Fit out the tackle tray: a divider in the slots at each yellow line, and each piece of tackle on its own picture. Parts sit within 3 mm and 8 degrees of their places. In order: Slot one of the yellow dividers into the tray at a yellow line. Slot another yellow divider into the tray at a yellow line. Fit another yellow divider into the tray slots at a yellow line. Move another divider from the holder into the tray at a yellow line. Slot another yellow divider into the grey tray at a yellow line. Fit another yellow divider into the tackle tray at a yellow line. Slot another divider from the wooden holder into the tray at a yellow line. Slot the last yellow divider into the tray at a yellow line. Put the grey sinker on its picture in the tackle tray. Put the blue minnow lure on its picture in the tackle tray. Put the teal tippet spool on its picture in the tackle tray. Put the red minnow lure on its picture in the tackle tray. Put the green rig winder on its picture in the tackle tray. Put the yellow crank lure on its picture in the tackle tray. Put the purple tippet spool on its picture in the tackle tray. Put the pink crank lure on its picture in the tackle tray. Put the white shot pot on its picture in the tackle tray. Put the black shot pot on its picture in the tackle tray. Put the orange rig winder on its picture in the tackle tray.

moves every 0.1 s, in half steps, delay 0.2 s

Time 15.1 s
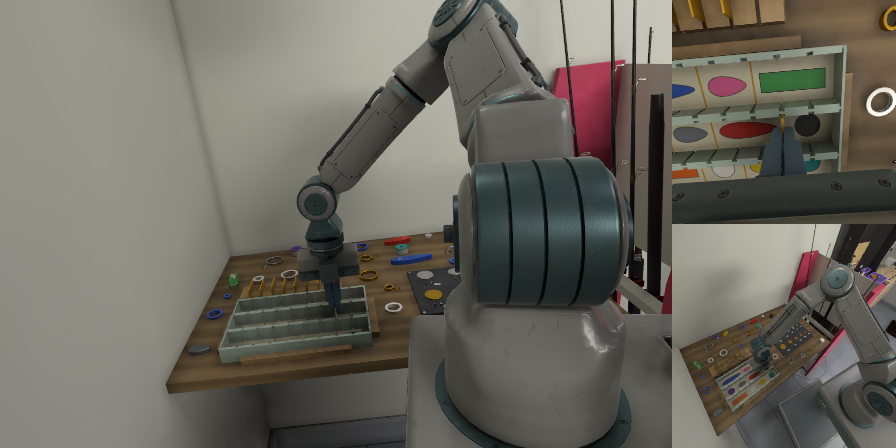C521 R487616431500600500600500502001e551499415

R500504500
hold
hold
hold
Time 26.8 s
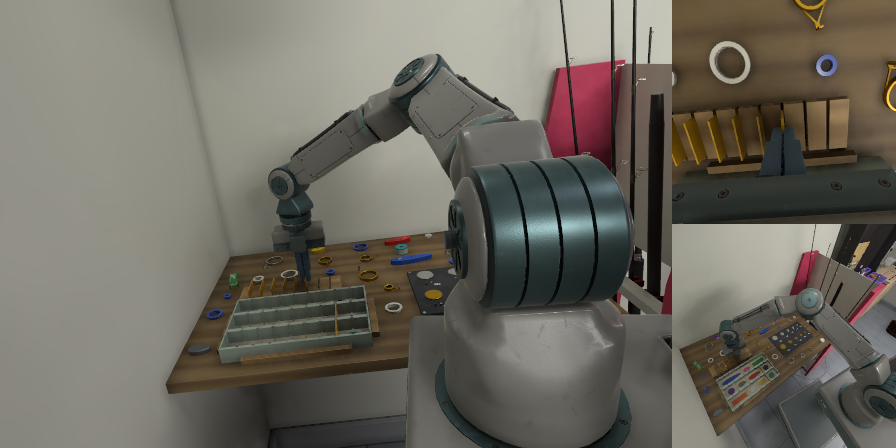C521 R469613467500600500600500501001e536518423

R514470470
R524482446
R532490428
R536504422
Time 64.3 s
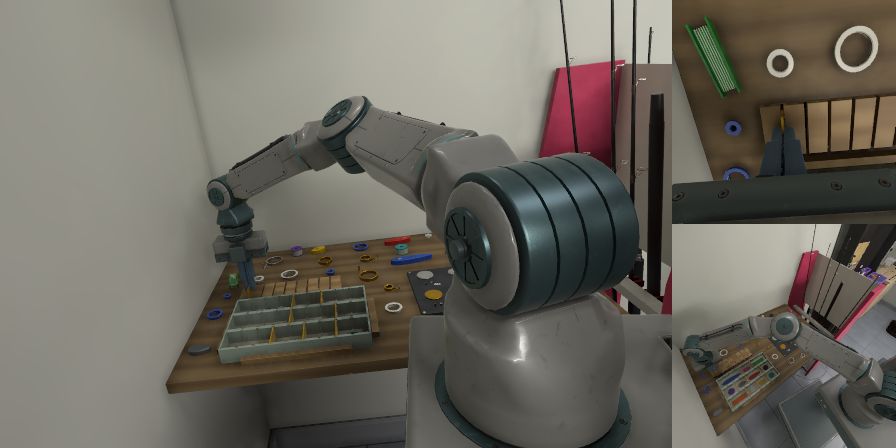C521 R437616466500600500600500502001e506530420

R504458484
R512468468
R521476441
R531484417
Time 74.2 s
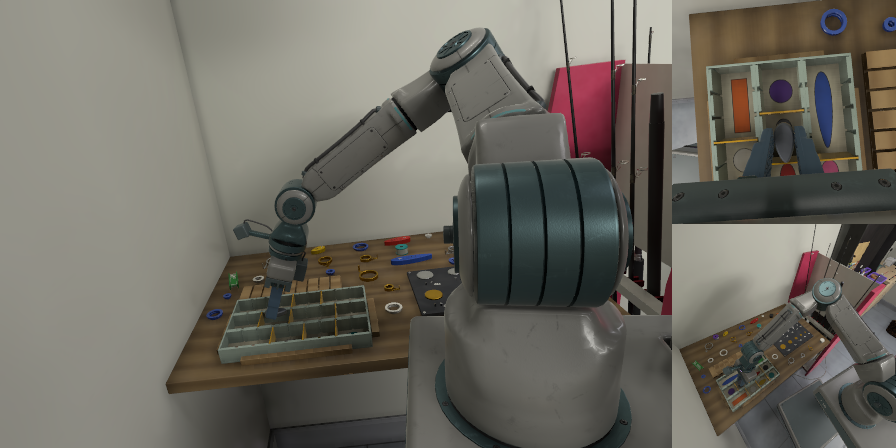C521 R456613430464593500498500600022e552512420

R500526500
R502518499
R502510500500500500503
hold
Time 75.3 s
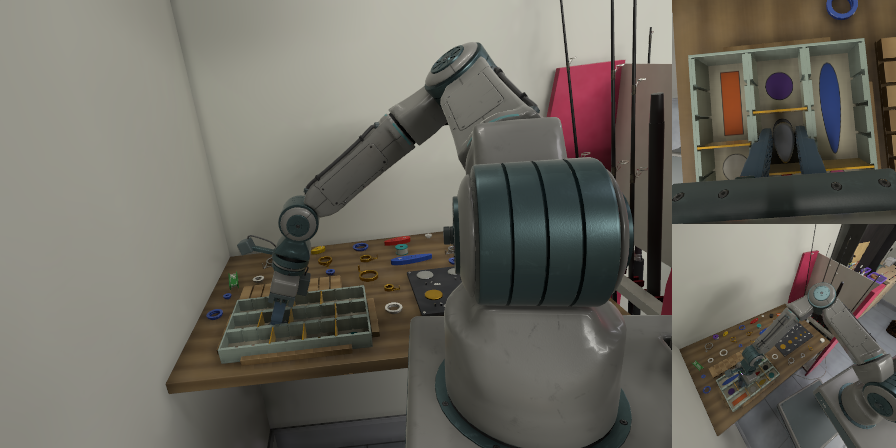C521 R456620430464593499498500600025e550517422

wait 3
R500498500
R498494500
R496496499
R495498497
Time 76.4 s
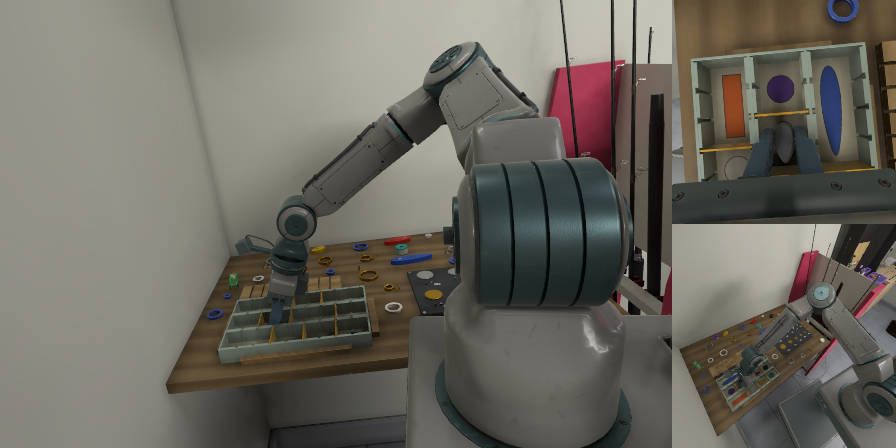C521 R455620429464593499498500600022e549516422

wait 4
R500488500
R500476500
R500462500
R502454500
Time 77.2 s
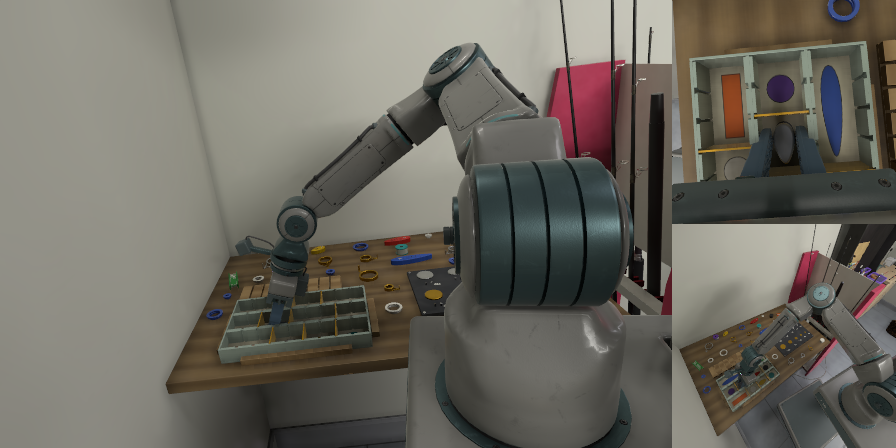C521 R455619430464593499498500600025e550515421

R514450510500500498500
R531452524500500494500
R555462545500498492500
R577476562500496490511
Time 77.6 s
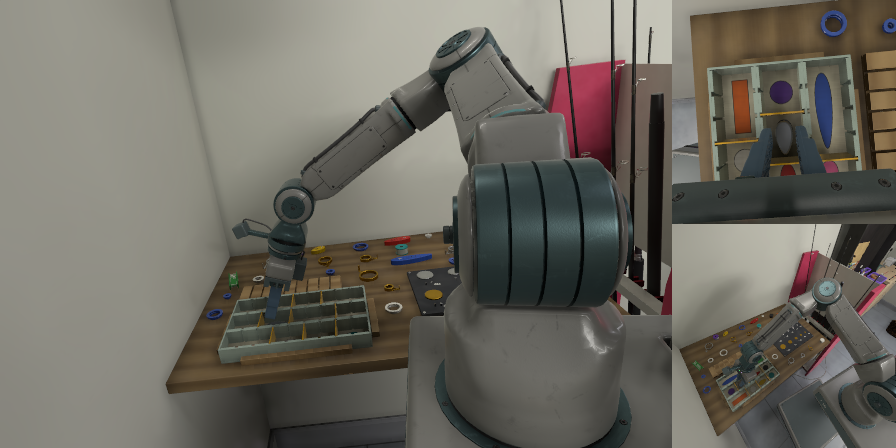C521 R457610431465594500498500600025e554510419

R592488570499496487500
R597496574500498485500
R597500576500498485500
R599502574501498486500
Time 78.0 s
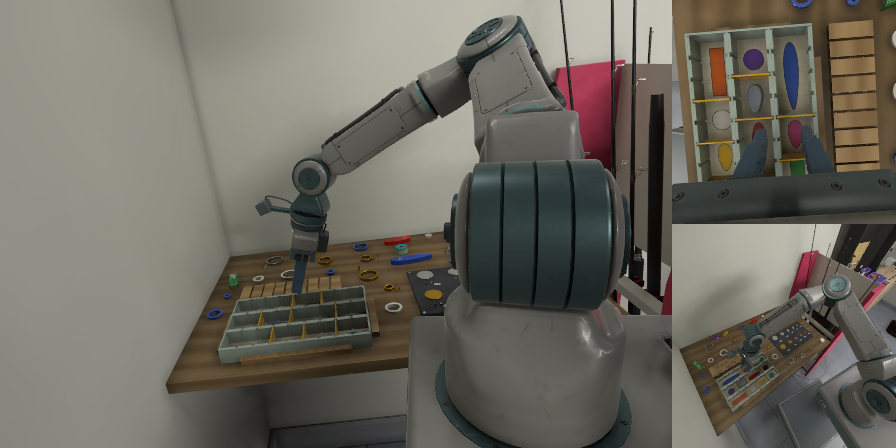C521 R473605444473596499496500600036e565510416

R599502574501496486500
R597502574501496486500
R597504576501498486500
R597508576501498486500
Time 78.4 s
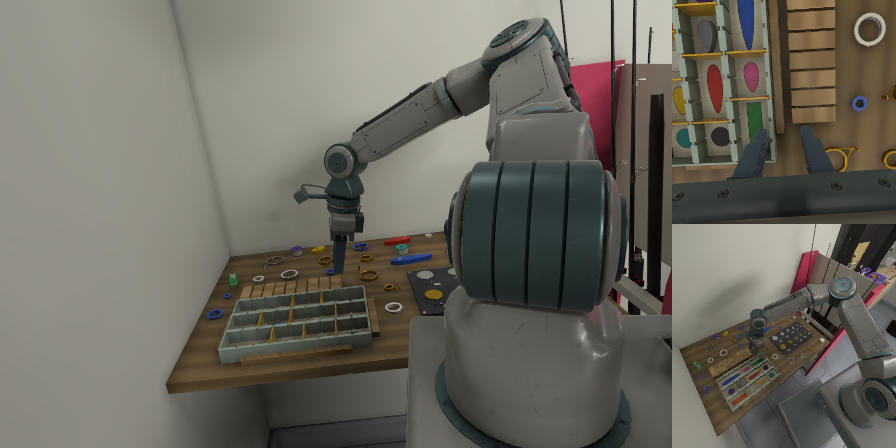C521 R494605460483598499493500600036e572512415

R599514576501498486500
R597520574501498486500
R588522567501498486500
R574520558501498488500
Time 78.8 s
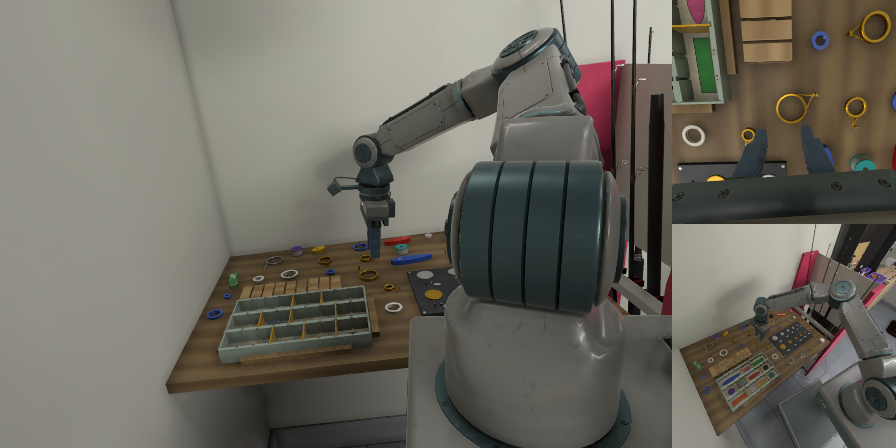C521 R514607476492600499492500600036e574517415

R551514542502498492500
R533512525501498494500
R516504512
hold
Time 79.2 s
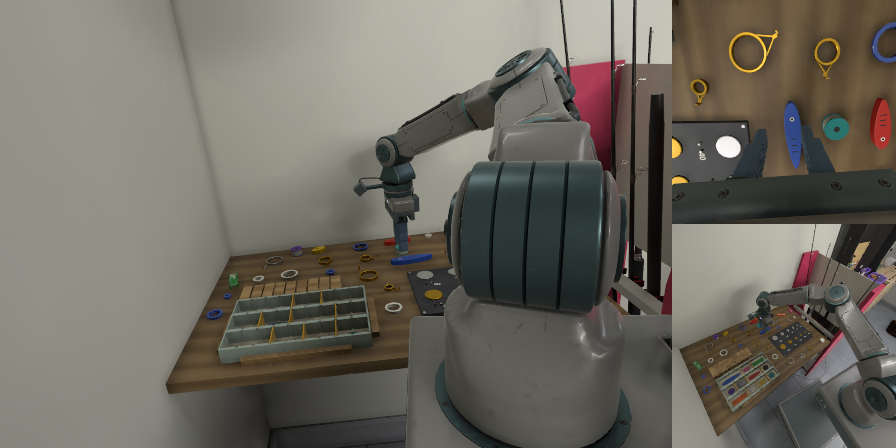C521 R528611487499600500490500600036e572522417

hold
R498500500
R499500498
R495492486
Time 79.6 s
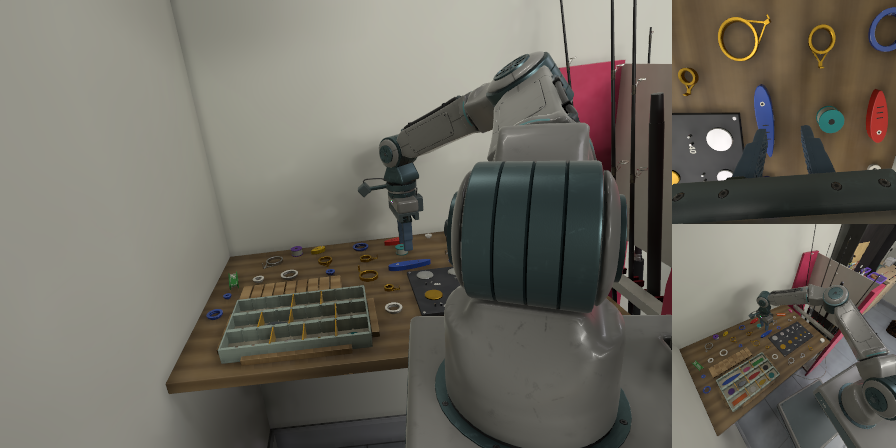C521 R530611488500600500490500599036e572523417

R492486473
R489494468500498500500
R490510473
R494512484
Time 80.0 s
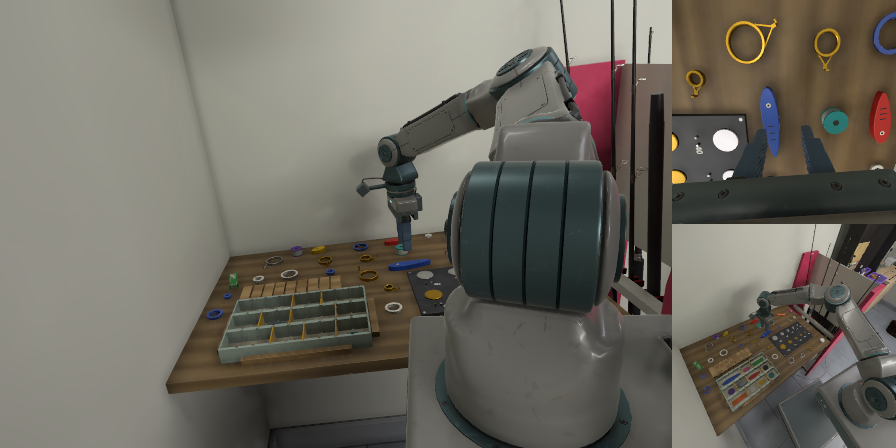C521 R528610484500600500490500599036e574519415

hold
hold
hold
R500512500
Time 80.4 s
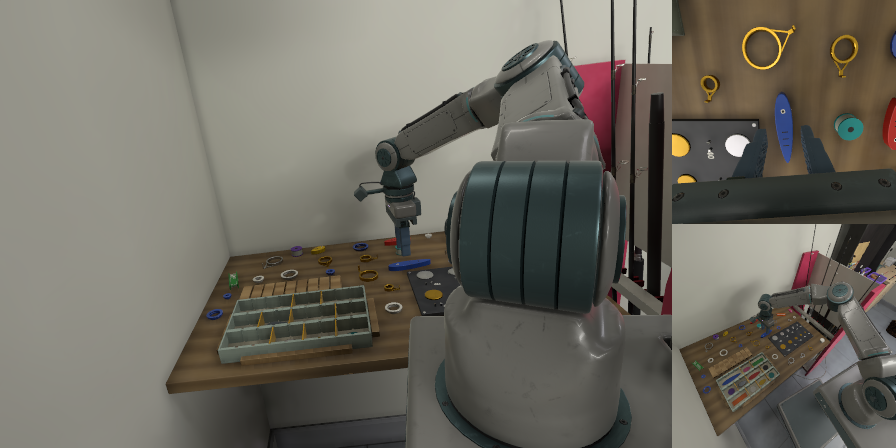C521 R527611482500600500489500599036e575519415

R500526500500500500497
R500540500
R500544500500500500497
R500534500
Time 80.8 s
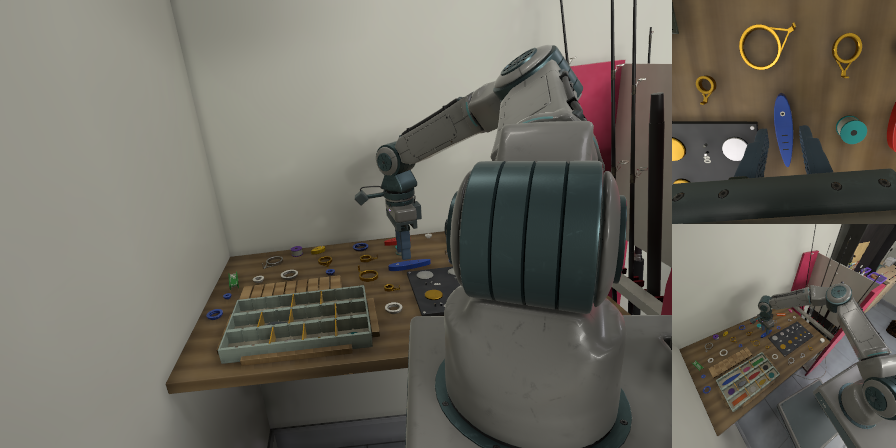C521 R527616482500600500489500599033e574522416

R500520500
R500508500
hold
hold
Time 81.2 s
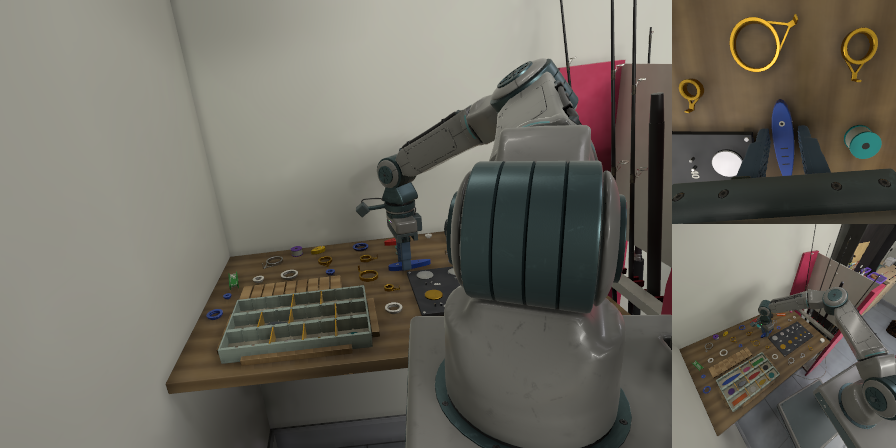C521 R527621482500600500489500599030e574525417

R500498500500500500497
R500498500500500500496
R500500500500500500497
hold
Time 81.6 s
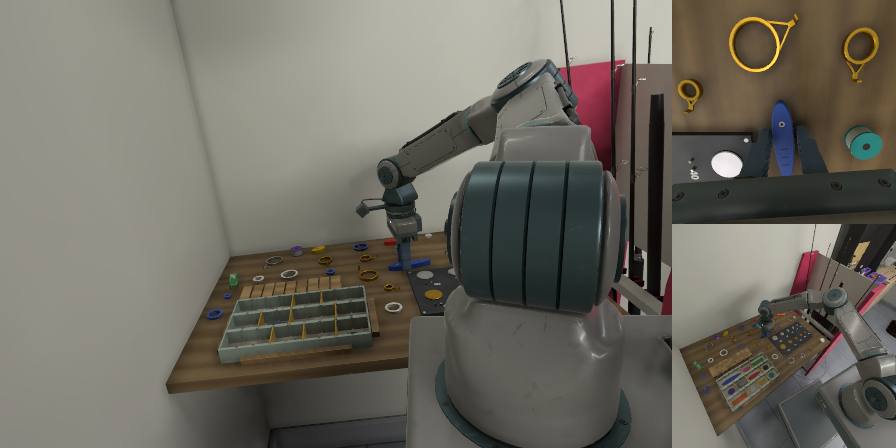C521 R527621482500600500489500599027e574525417

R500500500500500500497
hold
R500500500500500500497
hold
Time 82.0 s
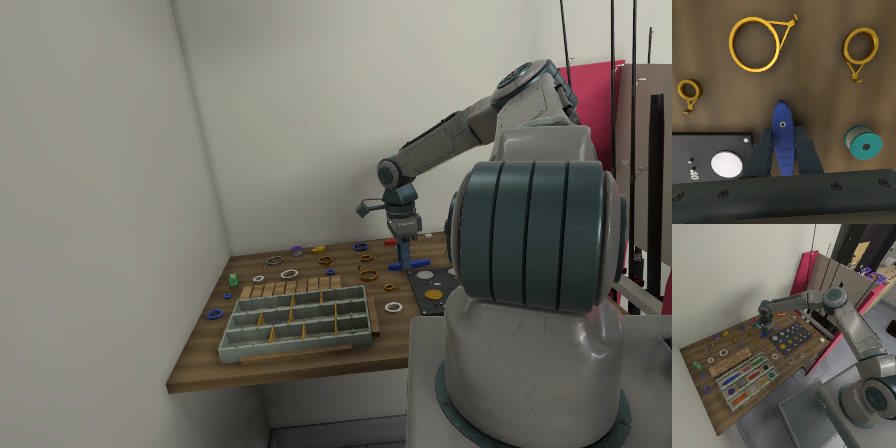C521 R527621482500600500489500599022e574525417

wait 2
R500488498
R500474498
R500460500
R496452499
R485450494
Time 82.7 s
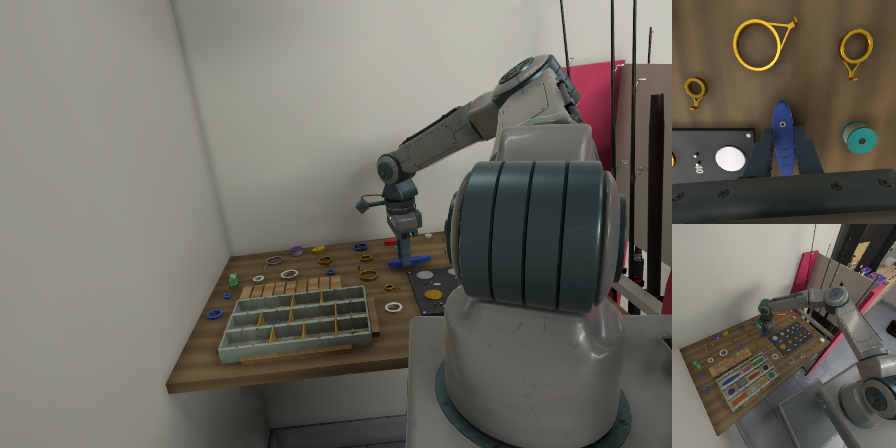C521 R527617482500600500489500599022e574522416

R468452486
R437464472500502500500
R411476459
R398488454500504500500
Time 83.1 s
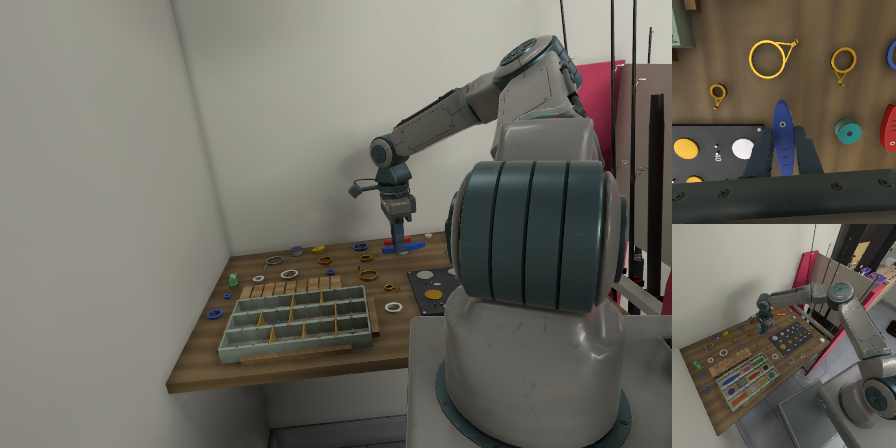C521 R521607479500600500490500599022e573516415

R395496451
R393500451500504500500
R393500451
R395500451500504500500
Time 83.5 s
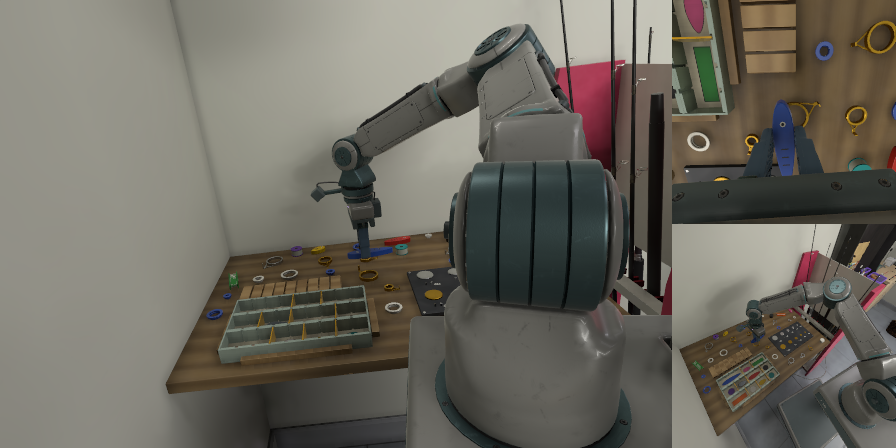C521 R502606470500600500492500600022e565513417

R395500451
R394502453500504500500
R393508451
R393514451500502502500
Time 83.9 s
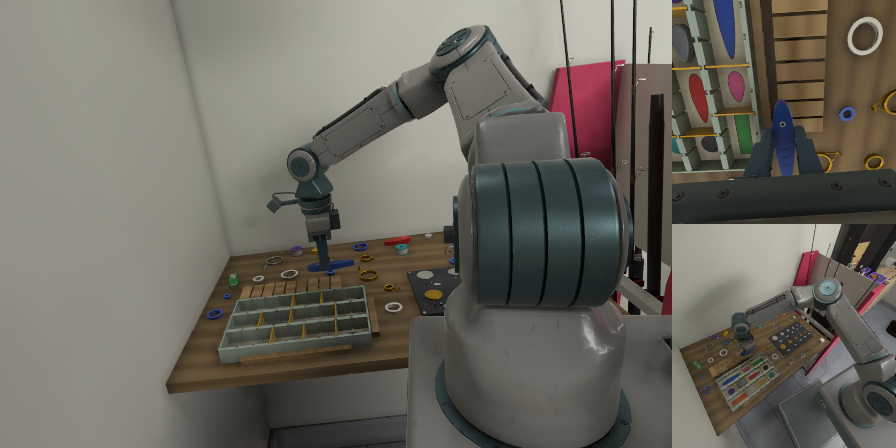C521 R479606459501600500494500600022e551511420

R395518451500504502500
R406520456
R418520463500502500500
R443516473
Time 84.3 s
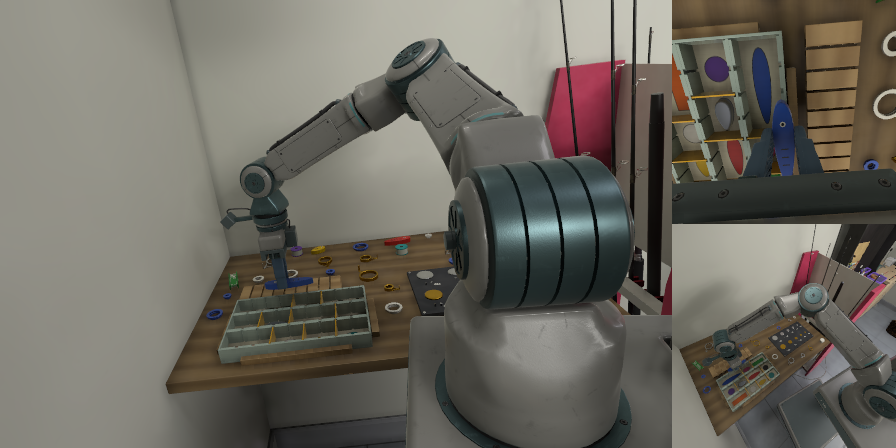C521 R455610448500600500497500600022e531514422

R463510483
R483504492
hold
R500500500
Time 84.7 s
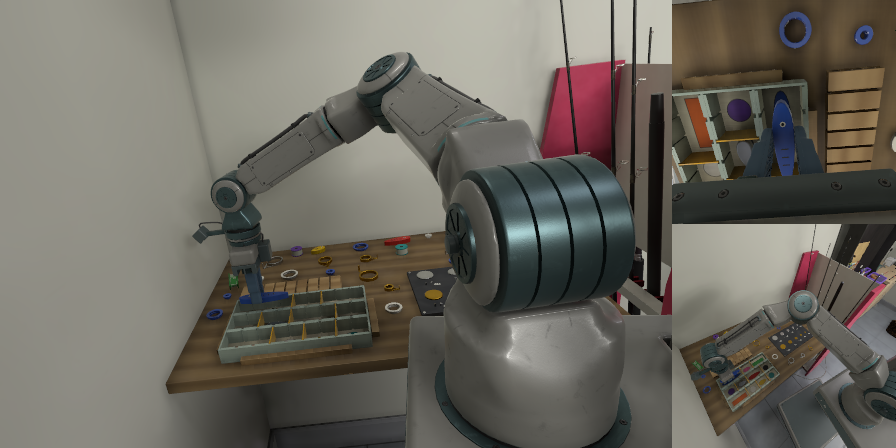C521 R446612444500600500498500600022e523517421

hold
R500500500
R500504500
R498512500
R498522500
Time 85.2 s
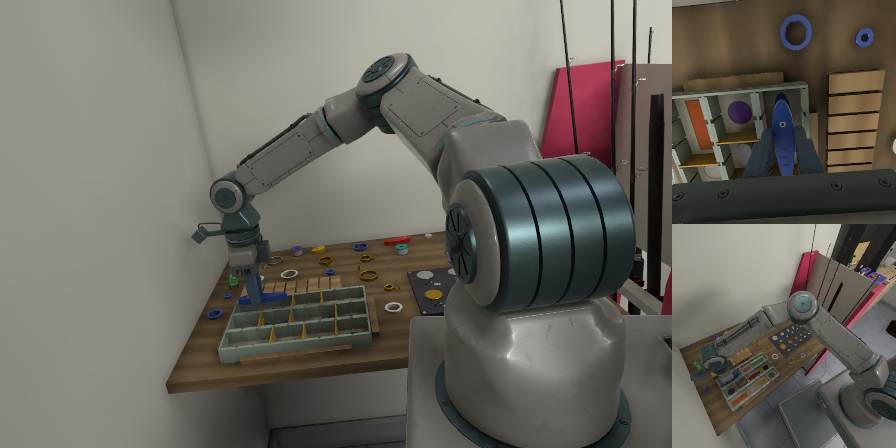C521 R446612444500600500497500600022e523517421

R500532500
R502532500
R500528500
R498518500
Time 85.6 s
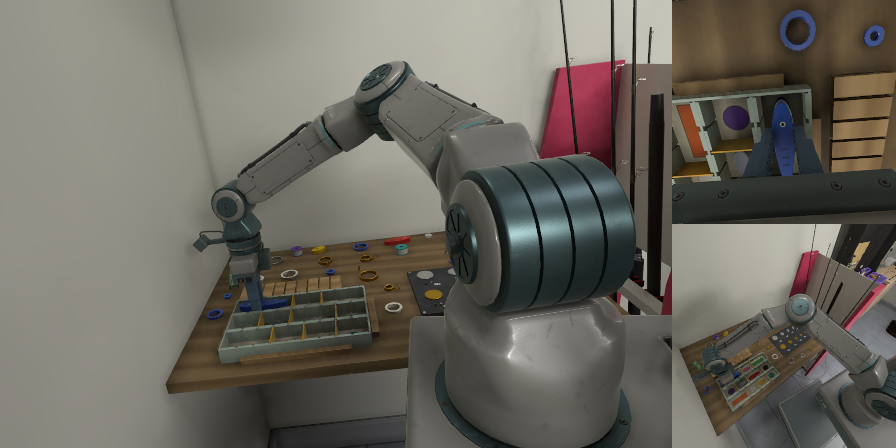C521 R446617444500600500497500600022e522520422

R500508500500500500503
R502502500
hold
R500500500
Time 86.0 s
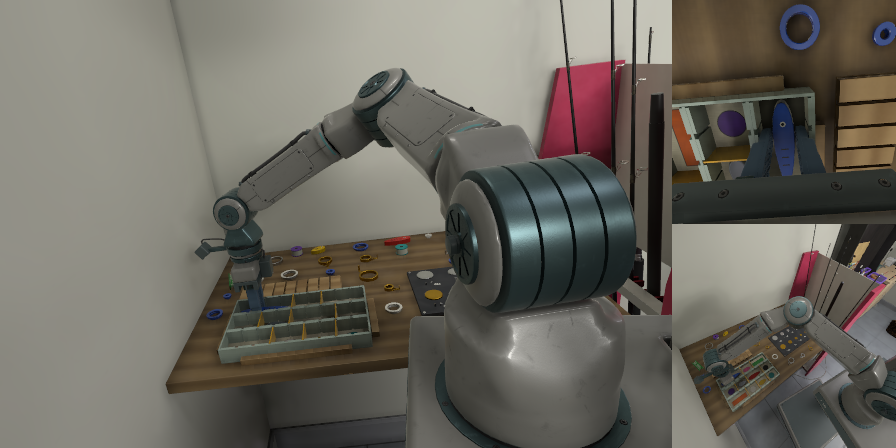C521 R446621444500600500497500600025e521522422

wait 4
R502488500
R502476500
R500462500
R498456500500502500500
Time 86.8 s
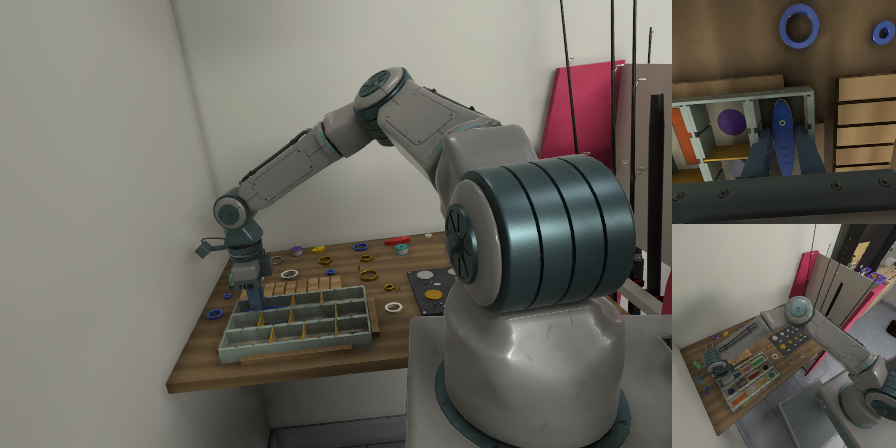C521 R446618444500600500497500600025e522521422

R492456500500506500500
R484456500500512500500
R467438500500522500500
R457414500500530500521
